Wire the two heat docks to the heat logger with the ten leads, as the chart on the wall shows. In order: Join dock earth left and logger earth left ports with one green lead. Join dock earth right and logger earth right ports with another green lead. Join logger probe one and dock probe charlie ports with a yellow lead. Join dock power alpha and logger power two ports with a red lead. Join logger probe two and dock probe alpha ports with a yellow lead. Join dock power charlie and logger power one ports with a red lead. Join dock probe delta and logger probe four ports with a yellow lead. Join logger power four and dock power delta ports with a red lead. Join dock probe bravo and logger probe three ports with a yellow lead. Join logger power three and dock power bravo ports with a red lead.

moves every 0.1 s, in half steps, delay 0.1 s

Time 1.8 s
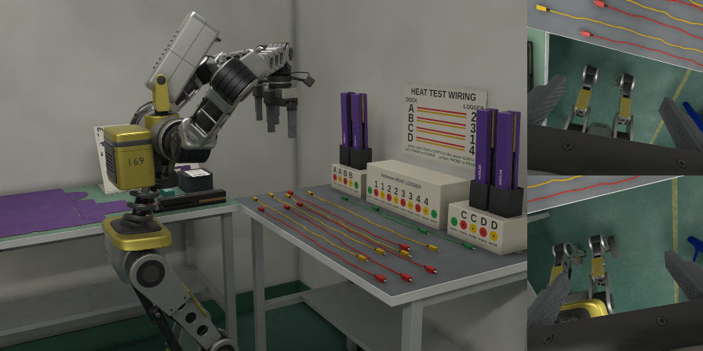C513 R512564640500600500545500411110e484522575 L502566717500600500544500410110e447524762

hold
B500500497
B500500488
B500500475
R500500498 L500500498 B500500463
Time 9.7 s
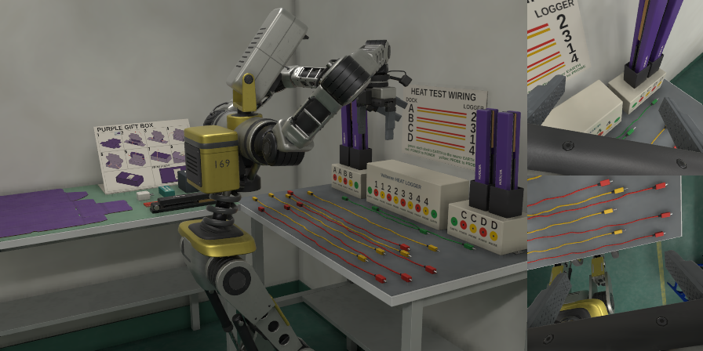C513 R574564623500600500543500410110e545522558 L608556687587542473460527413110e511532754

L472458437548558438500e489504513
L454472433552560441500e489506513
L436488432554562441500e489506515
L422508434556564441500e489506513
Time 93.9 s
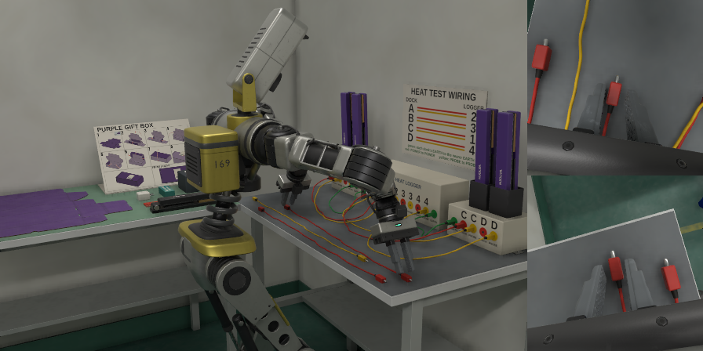C513 R587646583519587454408500461024e555569546 L518646745479586546591500541024e495568775

R500516500 L500514500
L500508500
R500502500
hold
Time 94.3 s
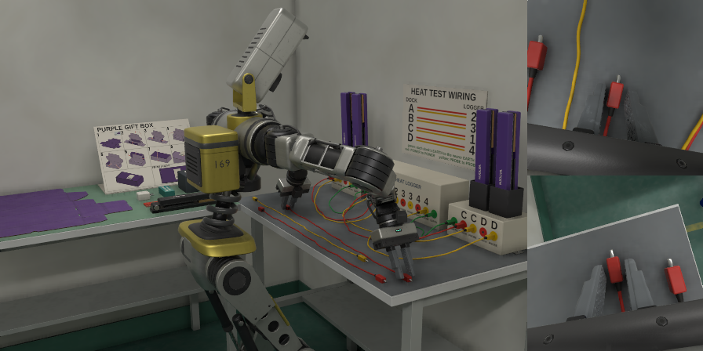C513 R587649583520587454408500461024e556569547 L518649745479586546591500541024e496570775

R500500500500500502476 L500500498500500500476
hold
R500500500500500500500 L500500500
hold
hold
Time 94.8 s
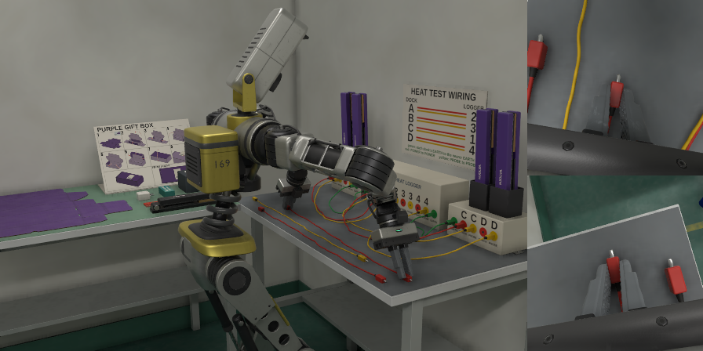C513 R587649583519587454408500461013e556569547 L518649745479586546591500541013e496570775

hold
R511476509500492500500 L519476490500508498500
R524454520500482500500 L542454478500518498500
R537448530500472500500 L561448468500528496500e544462476
R545454534500466500500 L572454462500532496500e553464467
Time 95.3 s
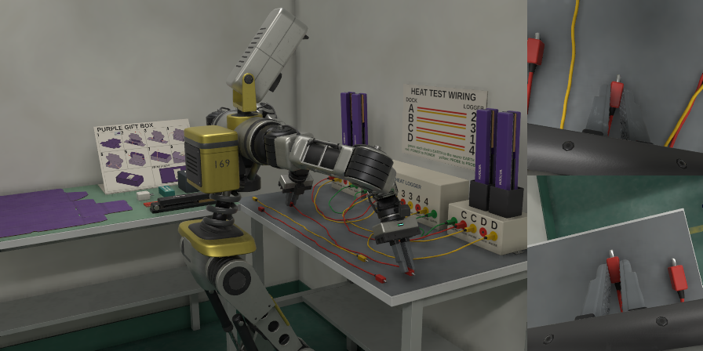C513 R590644585522587455411500455013e556569547 L523644743483587547594499535013e498567774

R547460538500462500500 L578460459500534496500e551476465
R547466536500462500500 L578466459500536496500e545482466
R547470536500464500500 L578470459501536494500e544480464
R547474538500464500500 L578474457501536494500
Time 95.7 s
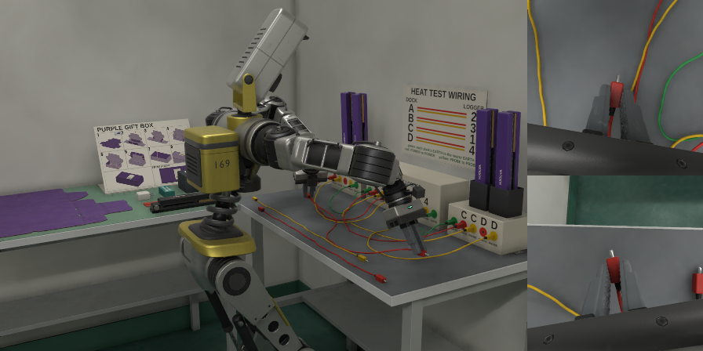C513 R600635593533587463426499433013e558567548 L539635734498587550599496510013e509561767

R545478538502462500500 L578478455501536494500
R545482536502462498500 L576482455500536496500
R543484536500464498500 L576482455498536496500
R543486536500464500500 L575486455499534494500
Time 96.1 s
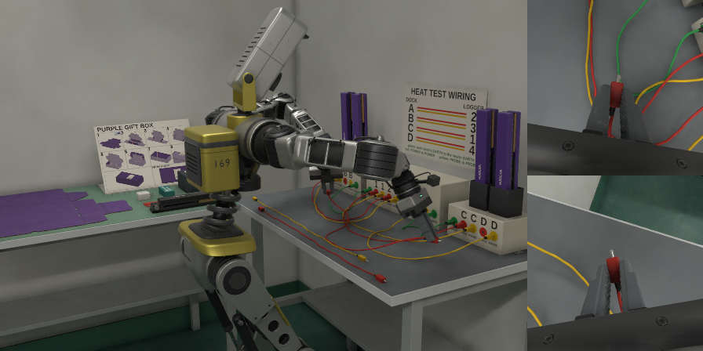C513 R610630601542587474448500415013e561565550 L556630725515586549598493483013e518558758

R543486536500462500500 L575488455499534494500
R541488536500462500500 L575490453498536496500
R541492536500464500500 L575492453496536496500
R541496536500464500500 L573496453496536496500
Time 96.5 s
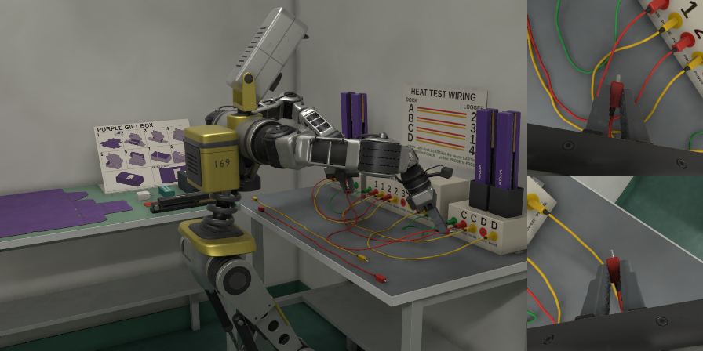C513 R619627609548587486474499404013e563564553 L573627714530586542590490457013e524556751

R539498534502462500500 L571498452496536496500
R537500534502462500500 L573500451496536496500
R537504534500464500500 L573504451496536496500
R539510534500464500500 L571508454496534496500
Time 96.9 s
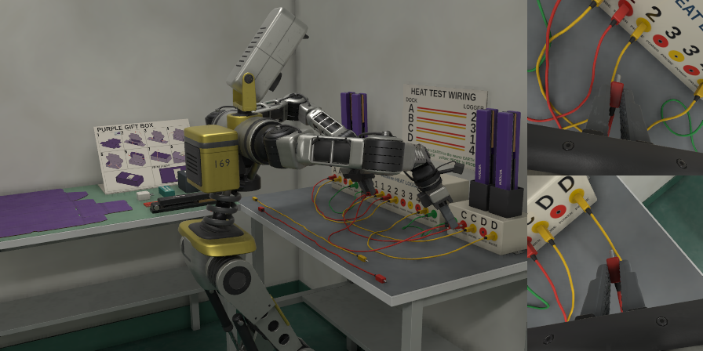C513 R629626618549587502505500400013e567563556 L591626702543586528573486433013e529559743

R541514534500462500500 L570514456496534496500
R541520534500462498500 L570522460496536496500
R545532534500466498500 L571532472496532496500
R549540533500472500500 L567540488496526498500
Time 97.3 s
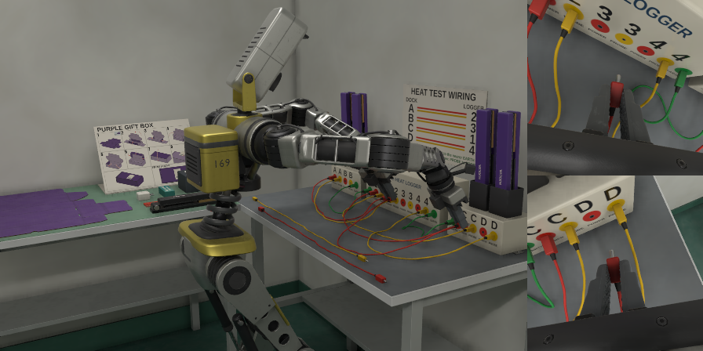C513 R637629624547587514529500404013e570564560 L604629694550585515555482418013e532562738

R548538529500482500500 L556540503498518500500
R538530522500492500500 L541532512
R521516510 L521518510500502498500
hold
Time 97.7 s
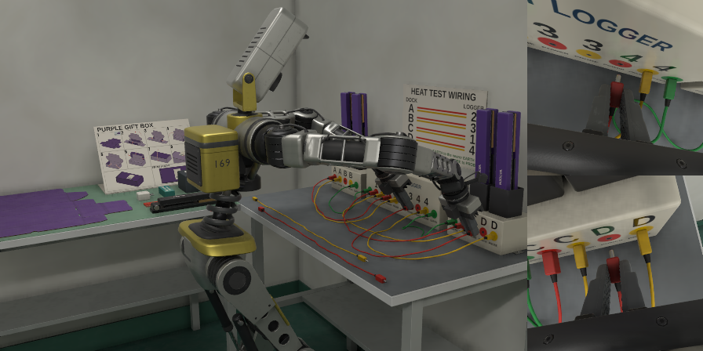C513 R647637631545587521543500410013e576566569 L617637693552585507543481412013e534570733

L500500502500500500500
hold
R500500500
R502500500
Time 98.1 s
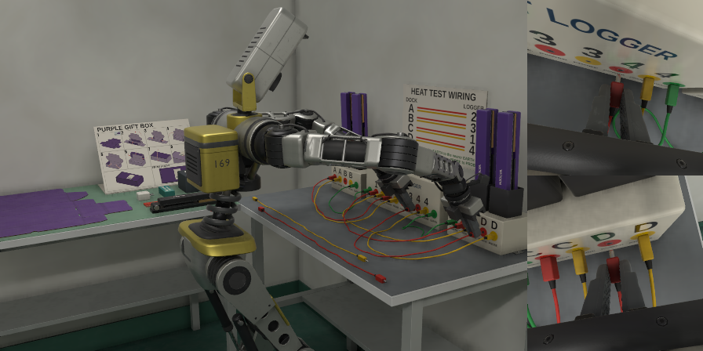C513 R647638631545587521543500410013e577566569 L618638694553584507542481412013e534571733

R506500503 L504502500
R508500505 L508502503
R510498505 L510500505
R512498505 L511500507
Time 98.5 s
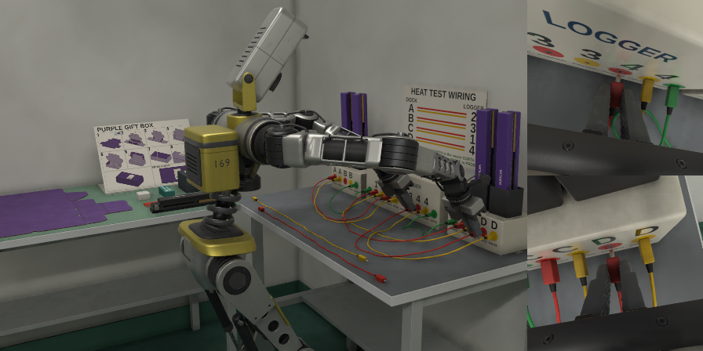C513 R649638631545587521543500410013e577567570 L619638694553585507542481412013e535571732

R515500507 L515500509
R519500510500500498500 L519500512500500500500
R523500510 L523500512
R525500510 L525500514
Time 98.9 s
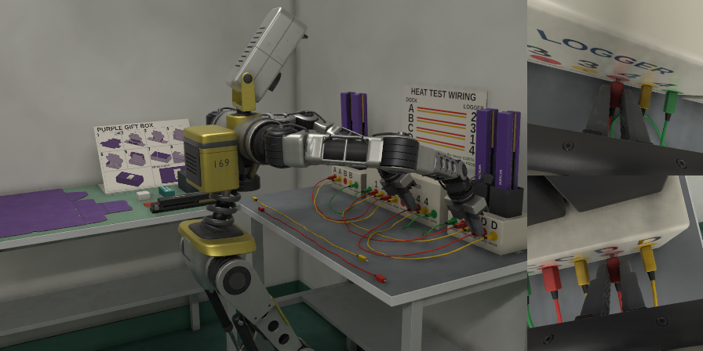C513 R650638632544587520543500410013e578567573 L620638695552585506542481411013e535572731

R521500510 L523500512
hold
hold
R508500503 L506500505
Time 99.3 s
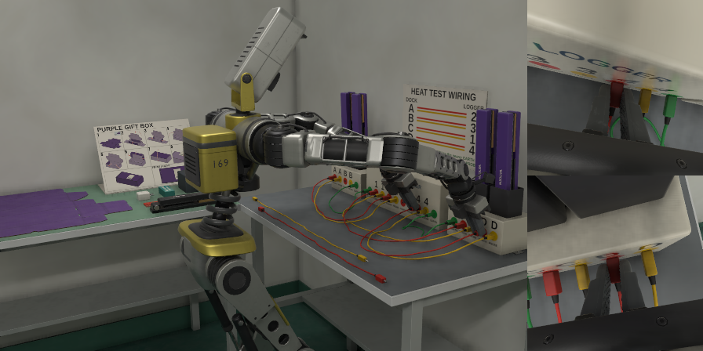C513 R651638633544588520543499410013e579567574 L621638695551586506542481411013e535572730

R498500498 L496500500
R496500498 L494500499
hold
L496500500
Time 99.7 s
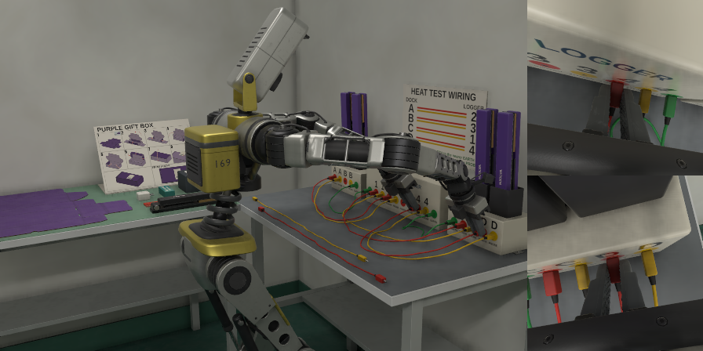C513 R651638633545587521543500410013e578567572 L621638695553584507542480411013e535572731

hold
R498500500500500500510 L496500500500500502510
L498500500
R500500500
L502500500
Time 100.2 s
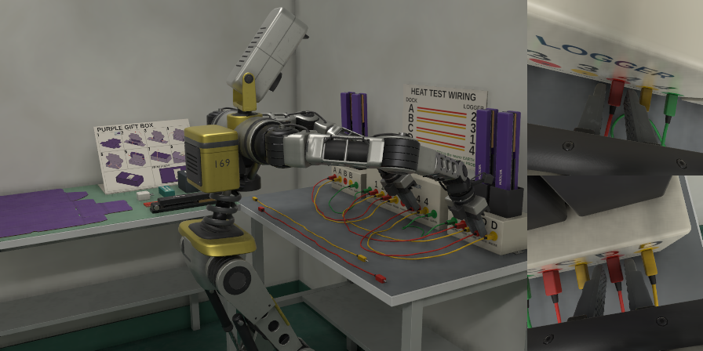C513 R651638633545587521543500410023e578567572 L621638695553585507542481411023e535572731

hold
L500500500
hold
hold
R482478494500504500500 L477480506500496500500
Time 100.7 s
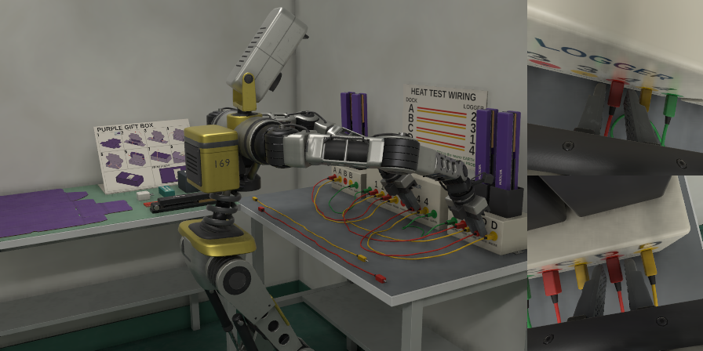C513 R651638633545587521543500410023e578567573 L621638695553585507542481411023e535572731

R465460489500508500500 L452460516500490500500
R451454489500516500500 L431456530502482500500
R443464491500524500500 L418466543504474502500
R441476490500530500500 L411476552504470502500
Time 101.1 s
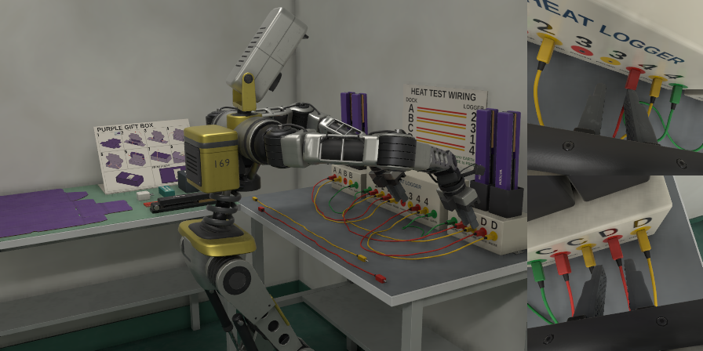C513 R643630631547587517534500406023e575564567 L610631700552585512551481416023e532565739

R440484492500532500500e489486487 L406484556504468502500
R440488494500534500500 L406490560504466504500
R440492492500534500500 L408494562502464504500e464478545
R440496492500534502500 L406496562502464504500e462478543
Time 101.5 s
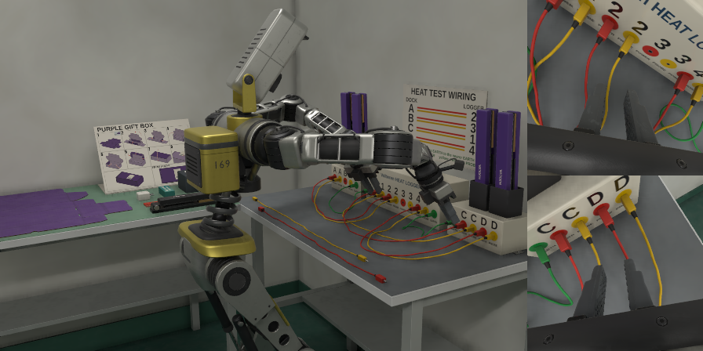C513 R630627629550586505511500401023e572562563 L590627712546585526570484430023e524559751

R440500494500534502500 L406498562504464504500
R438502496500534500500 L406502562503464506500
R438502494500534500500 L406504562501464506500
R438504492500534500500 L404504559501464506500
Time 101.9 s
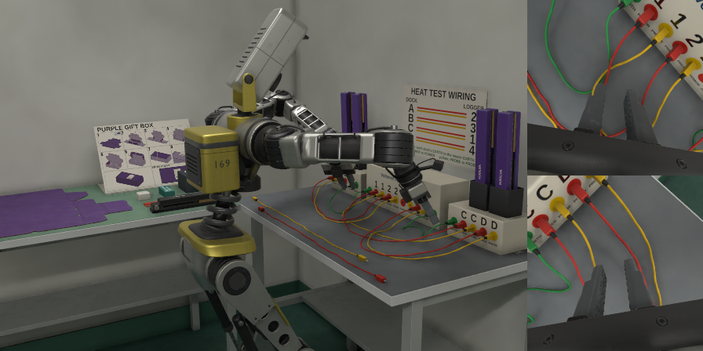C513 R616627628550586492485500401023e573561564 L569627725535586538586487450023e515555761

R438504492500534500500 L404504559501464506500
R440506492500534502500 L406506560502466504500
R438506494500534502500 L406508560502466504500
R438508494500534500500 L406508560501466506500
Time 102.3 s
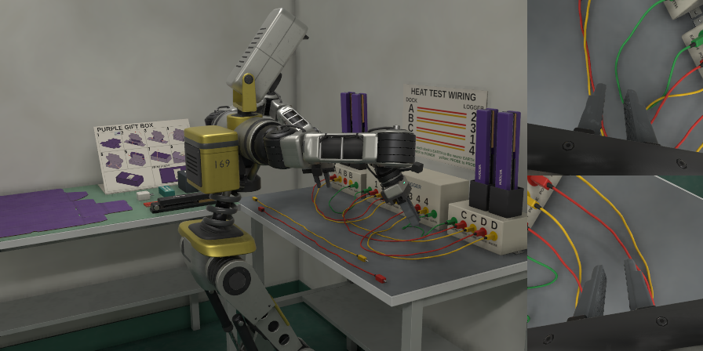C513 R603627626546587480460500408023e575562567 L549628738521586546596490474023e504556770

R438508492500534500500 L406508558501466506500
R438510492500534500500 L404510555501466506500e425506531
R438512492500532500500 L406512556501466506500e419506529
R438514492500532500500 L406514558500466504500e405514523
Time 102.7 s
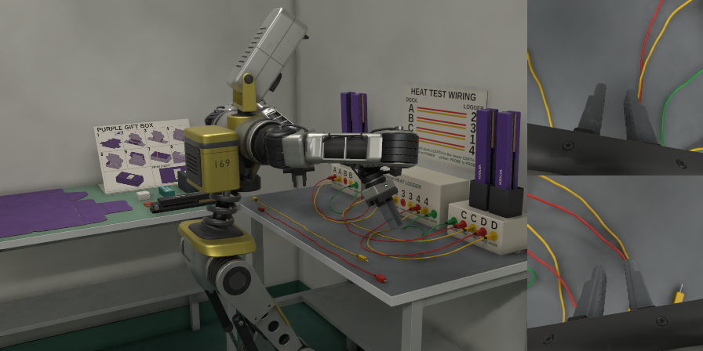C513 R589629625540586469439500421023e578563572 L528629751505586550600494499023e488558778

R438516492500532502500 L406514558500466504500
R438516492500532502500e513504531 L408516556500468504500
R440518492500532500500e515494534 L411518554499468506500
R442520493500530500500e513500531 L415520550499470506500
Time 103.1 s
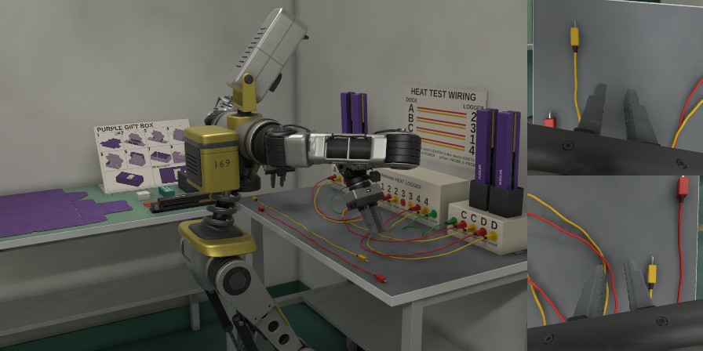C513 R576633623531587461422500438023e581566578 L508633763490587549597497524023e465562782

R448520493500528500500 L424520545500474504500
R458518494500522500500 L436518536500478502500
R468514495500516500500 L453514528500484502500
R484508499500510500500 L474508516500492502500
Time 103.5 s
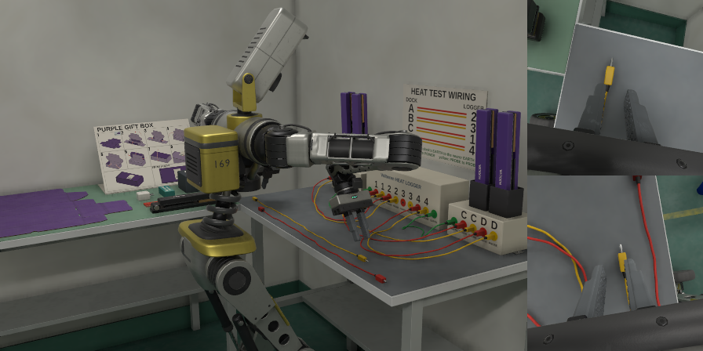C513 R565637621523587456412500453023e583567584 L492637772480587545591499542023e444567779

R496504500
hold
hold
R503510494 L497510506500498500500
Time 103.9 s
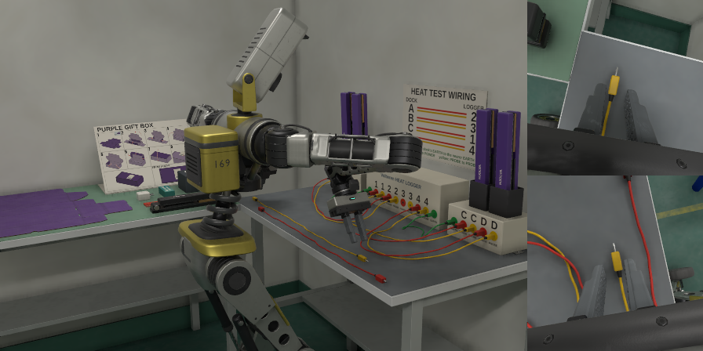C513 R564638621522587455410500456023e583569585 L490638773478587545590500544023e440569778

R505522490 L495522512
R505530488500502500500 L495530512
R505532490 L495532512
R505530492 L497530508
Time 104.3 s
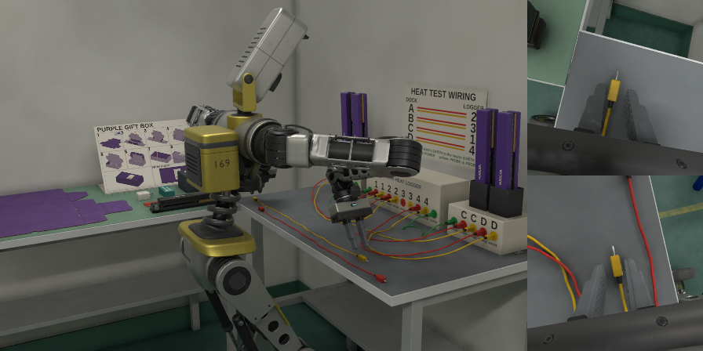C513 R565643619522587455410500457023e583571583 L489643776478587545589500545023e440569778

R503528494 L499526506
R500522498 L500522502
R500516500 L500516500e506506501
R500508500500502500500 L500508500500498500500e500506498
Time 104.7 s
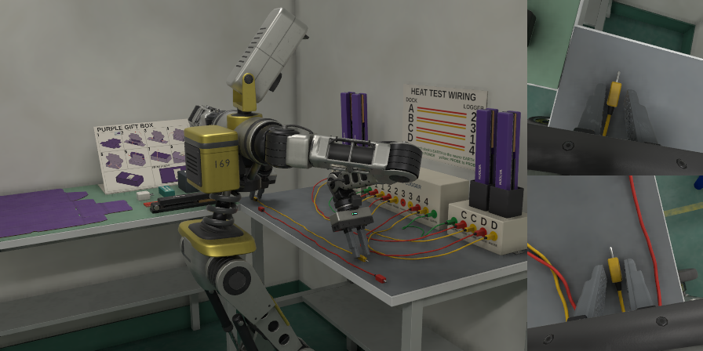C513 R565649618522587455410500457023e582574583 L489649777477587545589500545023e442570778

L500502500
hold
R500500500500500500477 L500500500500500500477
hold
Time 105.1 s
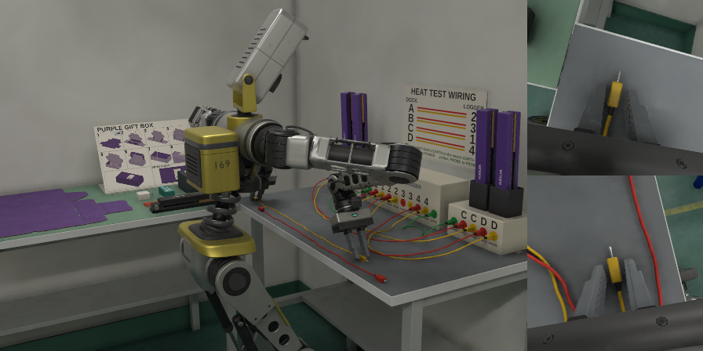C513 R565649618521587455409500458023e582575583 L489649777477587544589500546023e442570778

hold
hold
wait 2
R510476517500490500500 L516476501500510500500
R521452536500480500500 L536452501500520500500
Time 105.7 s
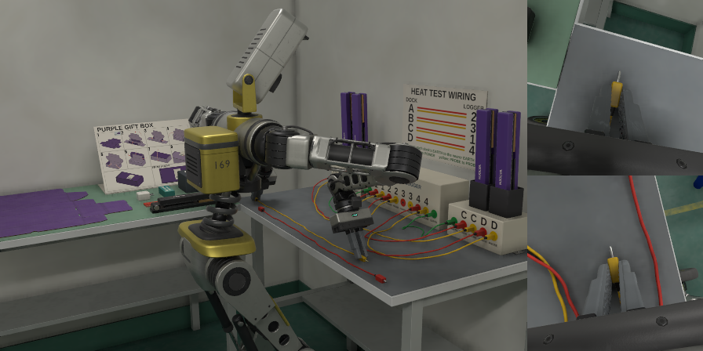C513 R565649618521586454409500458011e582575583 L489649777477587544589500546011e442570778

R529446553500472500500 L552448503500528500500
R534454561500466500500 L562454504500534500500
R536462566500464500500e510468545 L568460504500536500500
R536466568500464500500e508470545 L568466502500536500500
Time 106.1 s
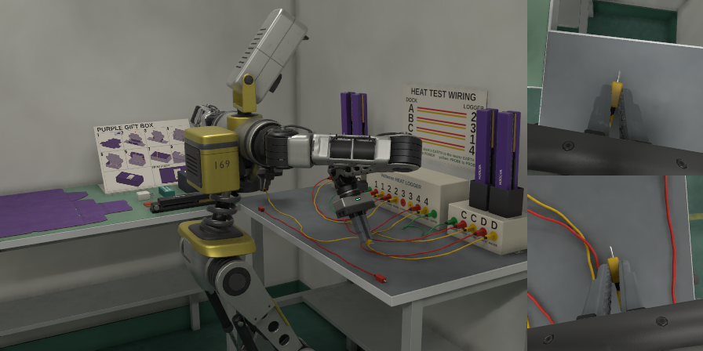C513 R571638629530587460420500440011e585568589 L499639777487587548596500527011e444569779

R536472568500464500500e506472541 L568472502500536500500
R534476565500464500500 L566476502500536500500
R534478565502464500500 L566478502500538498500
R534480565502464500500 L566480502500538498500
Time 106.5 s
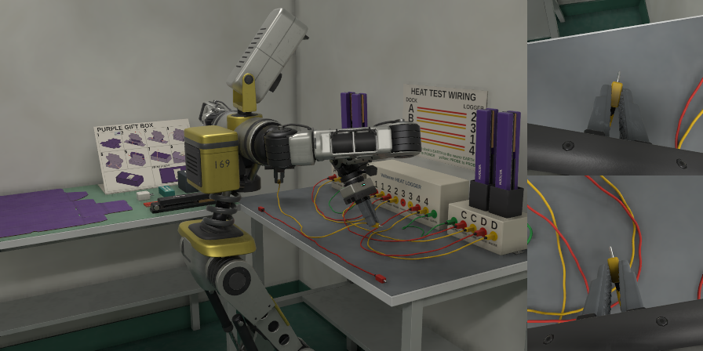C513 R579632643539586469439499421011e586562598 L514632778500587550600501500011e452565781

R534482565500464500500 L566482502500536500500
R532486567500464500500 L564486502500536500500
R532488567502464500500 L562488502500536500500
R530490565502464500500 L562490500500536498500
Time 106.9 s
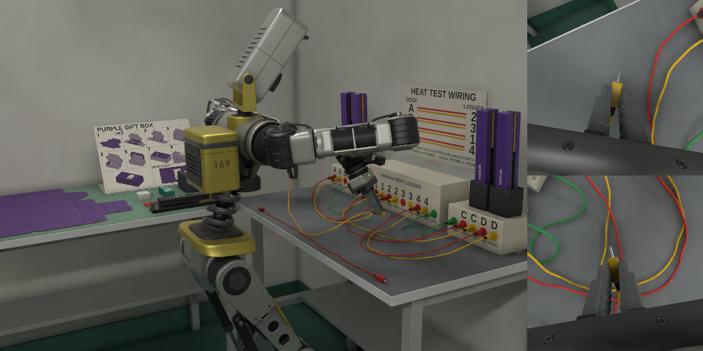C513 R586628658546587481462499407011e586559604 L528628778514587548596500472011e457563781

R530492565500464500500 L562492498500536498500
R528494565500464498500 L560496500500536500500
R528498565500464500500 L560498500500536500500
R528502565500462500500 L560500498500538500500
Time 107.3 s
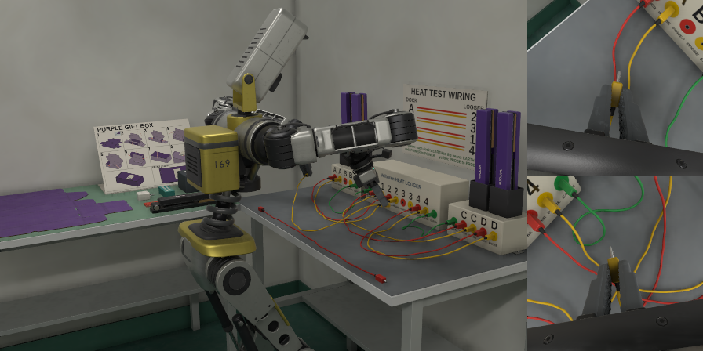C513 R593626672550587494489499401011e586558610 L542626778526587542585500447011e463562782

R526506565502464500500 L560504498500538500500
R526508563502464500500 L558508499500536500500
R530514563500464500500 L558514501500536498500
R532520561500464500500 L562520502500536498500
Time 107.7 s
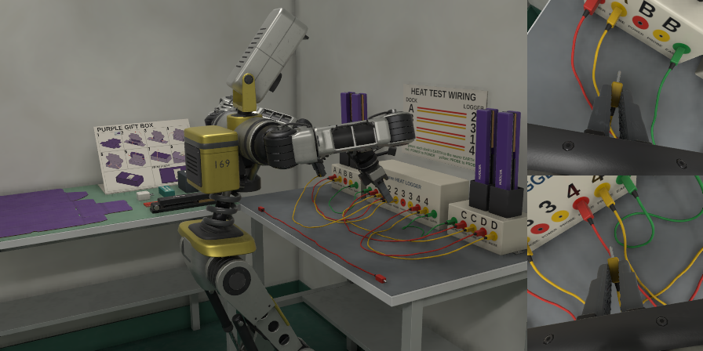C513 R600628688549587510520500402011e586560616 L557628778538587532564500423011e470562782

R539532556502468500500 L564530508500532500500
R544540548502472500500 L561540512500528500500
R545538534500482498500 L553538517500518500500
R536530521500492498500 L541528518500508500500
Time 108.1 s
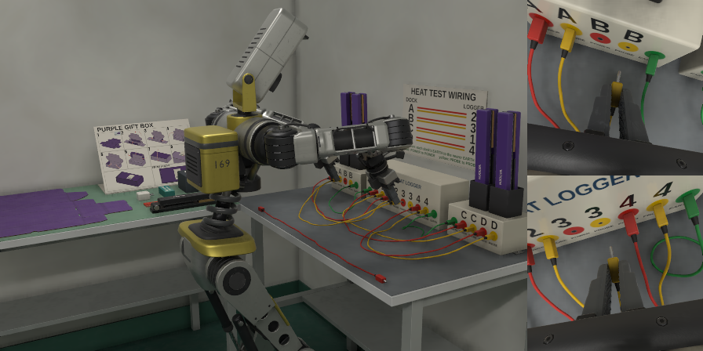C513 R607634699546587520540500408011e586564619 L569634779544587523546500411011e478564781

R521516510 L521514510
hold
hold
hold
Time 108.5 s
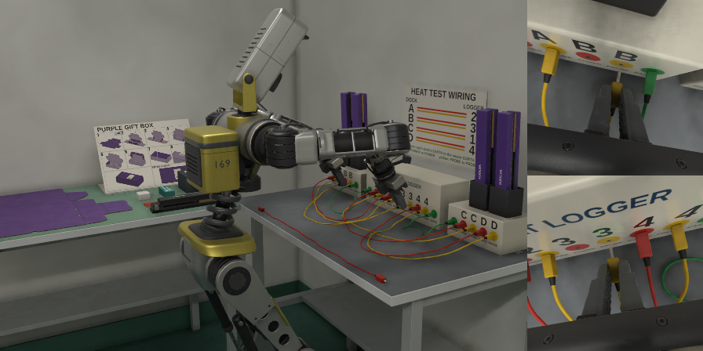C513 R613638702546586521543500410011e585567622 L574638782545587522543500410011e483565780

hold
R506500503 L506500503
R510500505 L510500505
R512502505 L512500505
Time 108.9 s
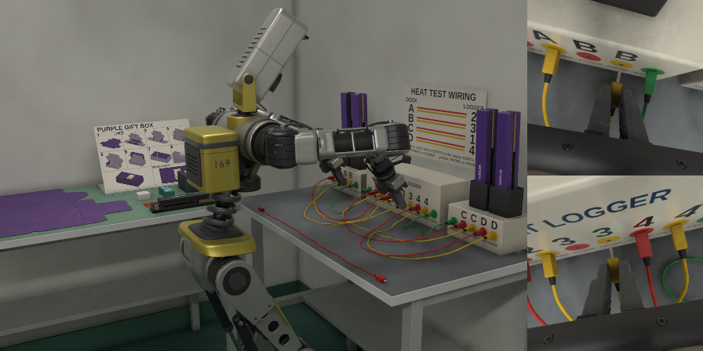C513 R613638702546586521543500410011e585567622 L575638782545587522543500410011e483565780

R512500505 L514500505
R517500508 L517500508
R523500510500500500500 L521500510500500498500
R527500513 L525500512
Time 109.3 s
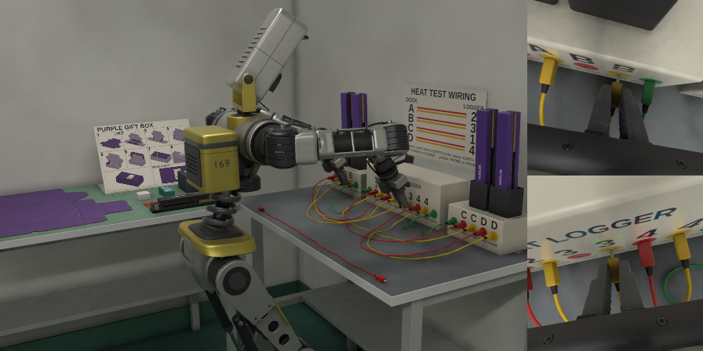C513 R615638703545587521543500410011e585567623 L577638783545587521543500410011e486566779

R527500513 L527500513
R527500513 L527500513
hold
hold
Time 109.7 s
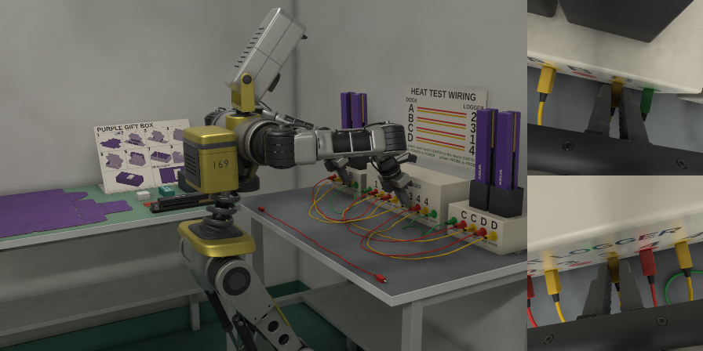C513 R617638704544587520543499410011e584568625 L579638784544588521543500410011e488566778

R508502503 L506500503
R498502498 L498500500
R496500498 L496500498
R496500498
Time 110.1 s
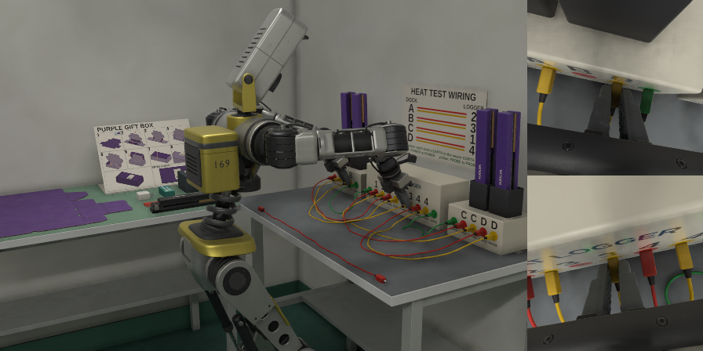C513 R617638704545587521543500410011e585568624 L579638784545587521543500410011e487566779

hold
hold
R498500498500500502510 L498500500500500500510
R500500500 L500500500
hold
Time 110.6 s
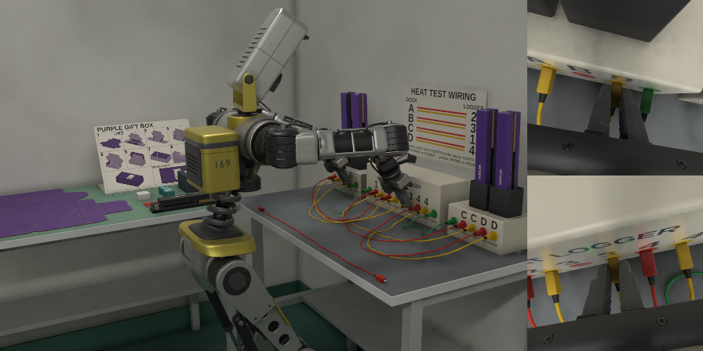C513 R617638704545586522543500410019e585568624 L579638784546586522543500410016e486566779

hold
hold
hold
R488478495 L488478495
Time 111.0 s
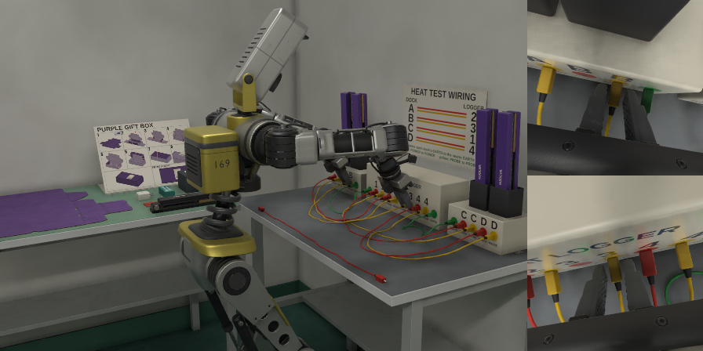C513 R617638704545587522543500410021e585568624 L579638784546586522543500410021e486566779

R479458490 L479458490
R475452488 L475452488
R479462488 L479462490
R489480493 L490478495
